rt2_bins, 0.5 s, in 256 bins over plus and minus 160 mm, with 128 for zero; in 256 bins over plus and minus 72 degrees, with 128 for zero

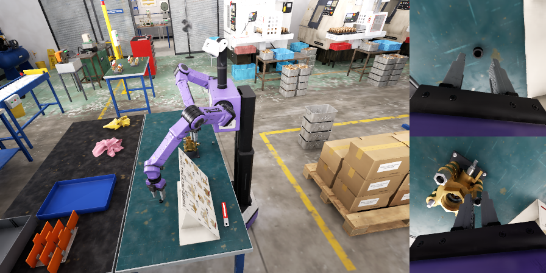R 262 115 158, 0 0 -100, -72 69 0, 16. L 481 499 55, 0 0 -100, -90 44 0, 44. Base. Camera 236 1339 982, -3 -83 -55, -100 8 -6

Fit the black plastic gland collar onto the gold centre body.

0 128 128 128 128 128 128 176 128 128 128 128 128 128 135 128 128 128
